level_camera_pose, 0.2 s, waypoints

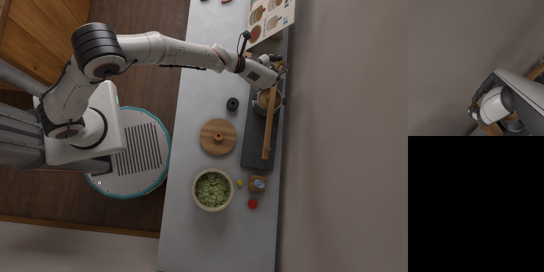R 314 942 447, 67 50 56, 61 7 -79, 2, tips 23 50 176, 23 83 178, 9 64 89, -14 61 79, -31 60 72. Base. Camera 1209, 1 99 16, 100 -1 0
R578736362567550556561507421002t500500500i500500500m500500500r500500500l500500500 B500500500

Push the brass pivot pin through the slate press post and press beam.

R578736362567550555561507421000t500510497i501490497l501500500
